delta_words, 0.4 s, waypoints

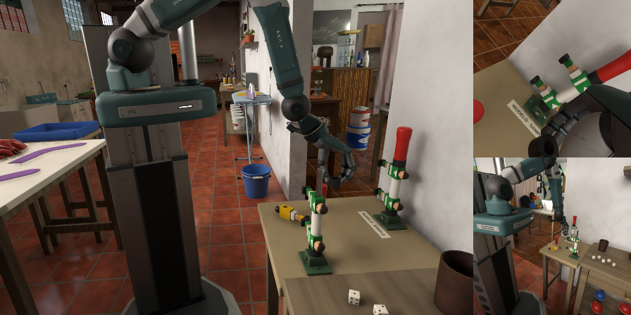R 266 318 698, 2 99 -14, 100 -1 7, 23, tips 15 26 124, 21 64 126, 4 64 125. Base. Camera 467, -1 33 94, 100 4 0

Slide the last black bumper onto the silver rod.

R left 51 up 65 near 45 cw 6 close 15t502521494i499486495m500495498 B500500500
